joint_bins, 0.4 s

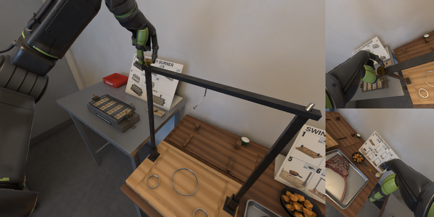R joints 72 140 -64 108 122 -64 -24, 178 -582 1150, 0 0 -100, 100 -9 0, 96, tips 15 -12 123, 21 106 124, 4 106 125, -13 107 122, -28 104 102. L joints 108 39 -61 89 78 -102 40, 513 186 1301, 1 -1 -100, -99 14 -1, 8, tips 3 -31 124, 27 -62 125, 7 -45 69, -10 -42 62, -22 -40 56. Torso joints 458. Base. Head 16 37. Camera 104 22 1441, 77 21 -60, 27 -96 0

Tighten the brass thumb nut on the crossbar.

128 128 128 128 128 128 128 255 128 128 128 128 128 128 128 128 128 128 128 128 128 128 128 128 128 128 128 128 128 128 20 121 138 129 135 119 130 128 128 128 128 128 128 128 128 128 128 128 128 128 128 128
